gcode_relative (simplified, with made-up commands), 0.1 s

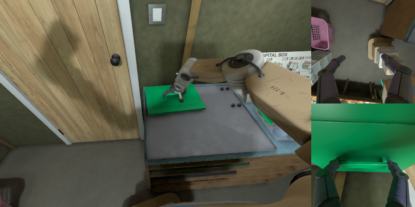R 634 -319 55, 49 -8 -87, 17 99 0, 105, tips 0 -60 147, 0 62 147. L 368 350 384, 0 0 -100, 0 -100 0, 91, tips 0 54 146, 0 -53 147. Base. Head -18 46. Camera 97 -25 599, 66 -22 -72, -31 -95 0

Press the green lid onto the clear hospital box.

T1 G91 G1 X1.0 Y0.4 Z0.3 A0.0 B0.0 C0.0 S90.4
T2 G91 G1 X0.0 Y0.0 Z0.0 A0.0 B0.0 C0.0 S91.7
